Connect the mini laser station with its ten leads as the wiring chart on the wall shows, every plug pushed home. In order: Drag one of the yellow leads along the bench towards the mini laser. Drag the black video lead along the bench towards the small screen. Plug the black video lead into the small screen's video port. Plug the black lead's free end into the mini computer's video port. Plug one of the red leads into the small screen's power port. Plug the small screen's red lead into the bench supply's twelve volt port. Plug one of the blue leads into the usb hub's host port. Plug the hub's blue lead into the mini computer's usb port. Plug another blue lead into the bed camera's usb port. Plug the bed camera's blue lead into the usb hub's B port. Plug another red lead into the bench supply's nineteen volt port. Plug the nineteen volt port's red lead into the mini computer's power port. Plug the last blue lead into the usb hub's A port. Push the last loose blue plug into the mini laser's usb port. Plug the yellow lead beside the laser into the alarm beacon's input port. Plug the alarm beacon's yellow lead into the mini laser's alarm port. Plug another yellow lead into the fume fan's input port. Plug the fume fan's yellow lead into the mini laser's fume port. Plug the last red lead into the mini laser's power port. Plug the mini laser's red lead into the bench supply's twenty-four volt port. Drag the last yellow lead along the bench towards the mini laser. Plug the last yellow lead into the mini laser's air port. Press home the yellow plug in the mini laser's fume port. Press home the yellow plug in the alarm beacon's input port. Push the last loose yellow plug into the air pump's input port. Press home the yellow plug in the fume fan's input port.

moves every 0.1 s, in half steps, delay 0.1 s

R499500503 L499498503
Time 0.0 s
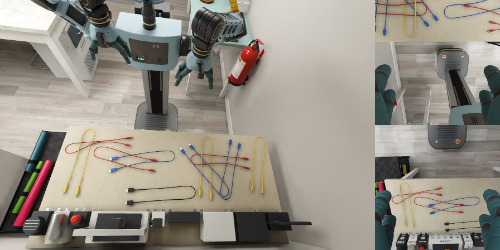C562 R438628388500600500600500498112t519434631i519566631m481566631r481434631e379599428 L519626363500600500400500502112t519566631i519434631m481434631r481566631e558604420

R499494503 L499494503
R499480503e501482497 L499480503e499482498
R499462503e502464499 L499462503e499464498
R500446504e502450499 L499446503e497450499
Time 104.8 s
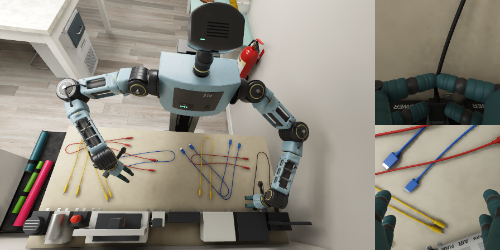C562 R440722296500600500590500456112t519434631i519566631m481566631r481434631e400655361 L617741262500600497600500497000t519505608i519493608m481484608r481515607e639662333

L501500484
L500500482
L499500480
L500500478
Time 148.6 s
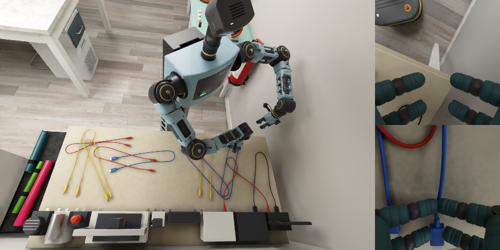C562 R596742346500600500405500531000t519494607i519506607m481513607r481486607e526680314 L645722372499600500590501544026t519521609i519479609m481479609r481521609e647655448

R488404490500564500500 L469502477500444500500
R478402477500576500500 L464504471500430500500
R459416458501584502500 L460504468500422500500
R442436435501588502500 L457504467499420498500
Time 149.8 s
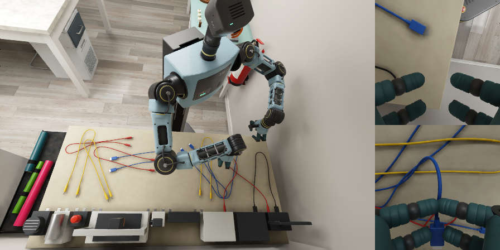C562 R569719313502600500518500598000t519495607i519506608m481513607r481486607e496678299 L627725357500600500479500598026t519521609i519479609m481479609r481521609e645668432

R419514411498588501500 L458504469499418498500e487524460
R421518412498588501500 L460504468499418498500
R422522413498588501500 L460506468500418500500
R422526413498588501500 L460506468500418500500
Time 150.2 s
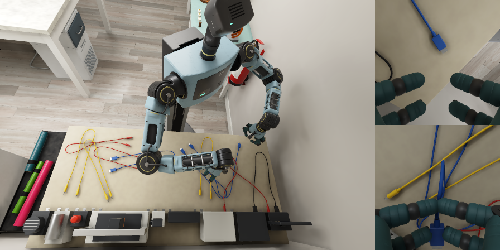C562 R555721297502600499566500575000t519495607i519506608m481513607r481486607e480676299 L620726351500600500435500576026t519521609i519479609m481479609r481521609e643673425

R424530413498586501500 L460506468498420501500
R425532414498586501500 L461504470497420499500
R432534420497582499500 L464504473497428499500
R441536429497574499500 L469502477500438500500
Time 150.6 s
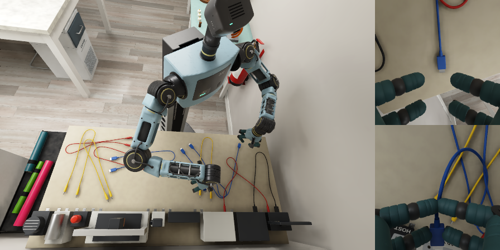C562 R541727280501600498597500525000t519495607i519506608m481513607r481486607e466674301 L613727344500600500405500531026t519521609i519479609m481479609r481521609e637680416

R454544433497554499500 L480502485500458500500
R467556436498532501500
R479558448498514501500e512520507
R491552462
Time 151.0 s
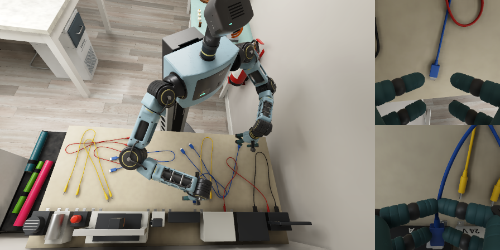C562 R534735269500600498600500500000t519495607i519506608m481513607r481486607e464674302 L610727342500600501401500513026t519521609i519479609m481479609r481521609e635682414

R498534479
R500518491 L499498503
hold
hold
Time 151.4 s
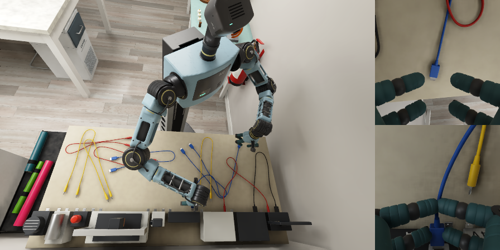C562 R534741265500600497600500499000t519495607i519506608m481513607r481486607e467677303 L610727342500600500401500513026t519521609i519479609m481479609r481521609e635682414

hold
hold
hold
R502498504
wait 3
R500498500502500499500
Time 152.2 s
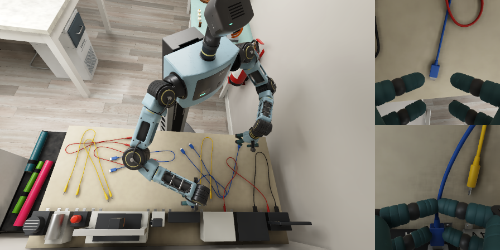C562 R534741265500600497600500500000t519495607i519506608m481513607r481486607e467677303 L610727342500600500401500513026t519521609i519479609m481479609r481521609e635682414

R501498497504500500500
R502498495506500499500
R501498493
R502498490
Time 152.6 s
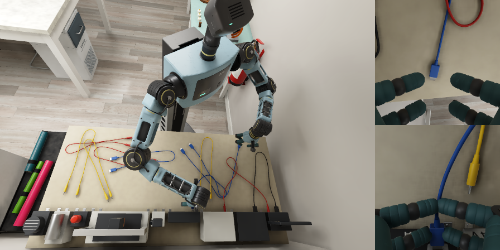C562 R534741264500600500600500500000t519495607i519506608m481513607r481486607e468677303 L610727342500600500401500513026t519521609i519479609m481479609r481521609e635682414

R499498489
R499498489
R498498487
R499498485
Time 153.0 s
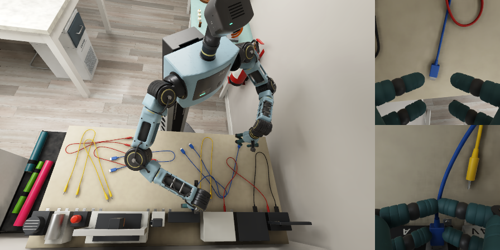C562 R534741263500600500600500500000t519495607i519506608m481513607r481486607e469677302 L610727342500600500401500513026t519521609i519479609m481479609r481521609e635682414

R498498483
R499500480
R498500479
R498500479
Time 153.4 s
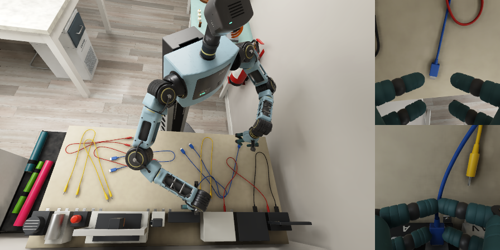C562 R534741261500600500600500500000t519495607i519506608m481513607r481486607e470677302 L610727343500600500401500513026t519521609i519479609m481479609r481521609e635682414

hold
hold
hold
Rm500485488
hold
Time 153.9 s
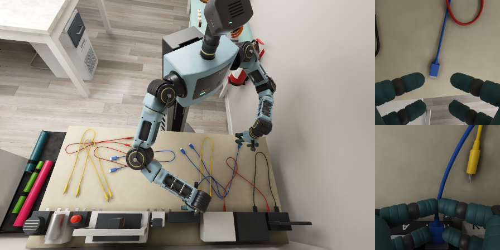C562 R534741261500600500600500500000t519495607i519506608m481513607r481486607e470677302 L610727343500600500401500513026t519521609i519479609m481479609r481521609e635682414

hold
R499500494t500508493i500486487m500486489r500515489 L499530489500510500500
R498500501t500501497i500494493m500492494r500509494 L498562483500522500500
R499500503t500490501i500508499m500503500r500499500 L497590481500528500500
R498494501t500484502i500515501m500508502r500493502 L497600486500528500500
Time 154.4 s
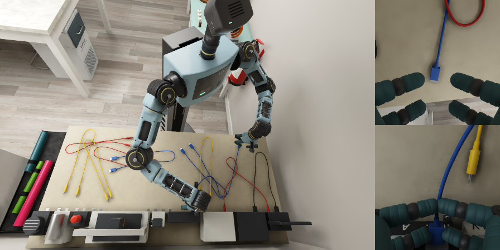C562 R534741261500600499600500500000t519495607i519506608m481513607r481486607e470677302 L610732341500600500402500518026t519521609i519479609m481479609r481521609e634683413

R499472503t500484503i500516502m500509502r500493502 L498592492497520499500e485514496
R499444512t500491502i500511502m500508502r500493502 L499574498
R497416530i500504501m500503501r500497501 L500544504497504499500
R493406550503500501500t500501500 L498520505
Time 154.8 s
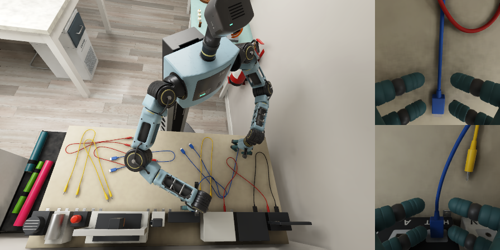C562 R534737261501600500600499500026t519478609i519520609m481521609r481479609e469676301 L610748339500600501405500531026t519521609i519479609m481479609r481521609e631685412

R490422563t500501500r500501500
R491448564
R496472546 Lt500501501r500501501
R497488526
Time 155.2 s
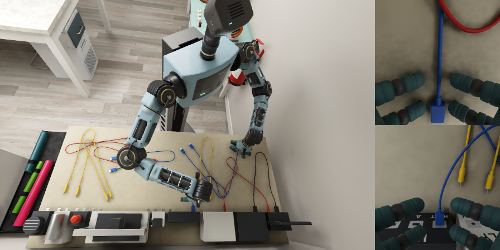C562 R533724270501600500600499500026t519479609i519521609m481521609r481479609e463672301 L610750339500600500405500531025t519520608i519479608m481479608r481520608e631686412

Lm500499501
Lt500502501i500500501
hold
Lt500496501i500504501m500504501r500496501
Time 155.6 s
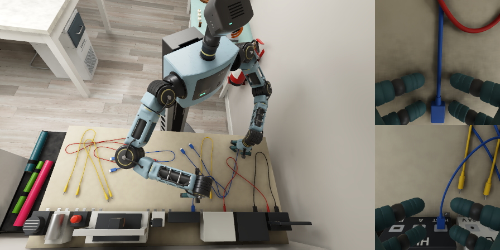C562 R532722273500600501600500500026t519479609i519521609m481521609r481479609e462671302 L610750339500600500405500531025t519520608i519479608m481479608r481520608e631686412

L500508504
Li500504501m500504501r500496501
Lt500495500i500505500m500505500r500496500
Lr500496501
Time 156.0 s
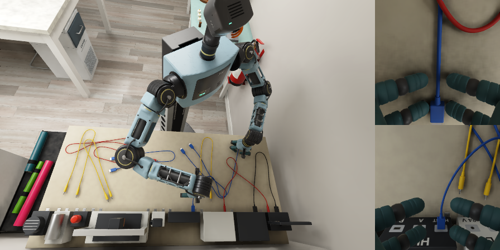C562 R532722273500600501600500500026t519479609i519521609m481521609r481479609e462671302 L610750339500600500405500531017t519516608i519483609m481483609r481517608e631686412

Lt500496501i500504501m500504501r500496501
Lt500496501i500504501m500499501r500501501
Lt500496501i500504501
Lt500496501i500504501
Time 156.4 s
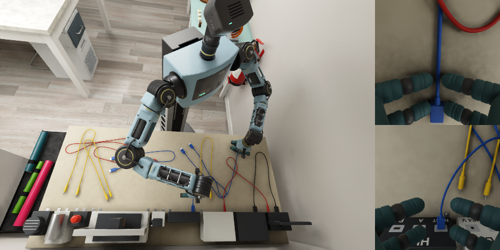C562 R532722273500600501600500500026t519479609i519521609m481521609r481479609e462671302 L610750339500600500405500531005t519510608i519489608m481485608r481515608e631686412

Lt500496501i500504501
L500508504t500496501i500504501
Lt500496501i500504501
L502510504t500495501i500504501
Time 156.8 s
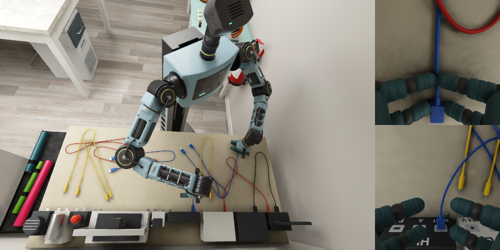C562 R532722273500600501600500500026t519479609i519521609m481521609r481479609e462671302 L610750339500600500405500531000t519506609i519492609m481484608r481515608e631686412

L502510504t500498499i500503498m500503499r500497499
L502510504t500494495i500510493m500510494r500490494
L502508504t500490491i500516486m500517488r500483488
Lt500489491i500517485m500517487r500483487
